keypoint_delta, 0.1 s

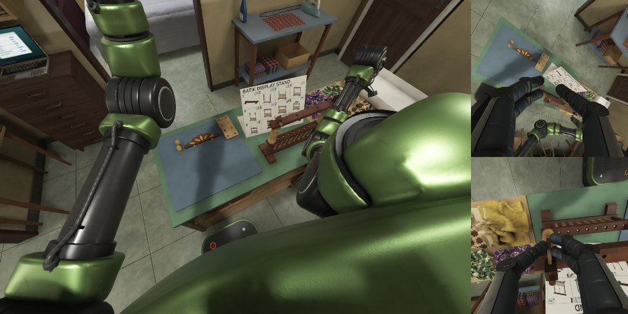R 514 540 583, -5 100 -2, -91 -5 -41, 1, tips 0 -10 145, 12 8 146, -12 7 146. L -135 88 502, 3 92 40, 58 -34 74, 18, tips 0 18 146, 12 -17 147, -12 -17 146. Base. Head -26 61. Camera 852, 0 88 48, 100 0 0

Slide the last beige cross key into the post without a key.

R499500504493500500501501503t500514494i500488494m500486493 L500500500497501496503498503t500500500i500500500m500500500 B500500500 E500500
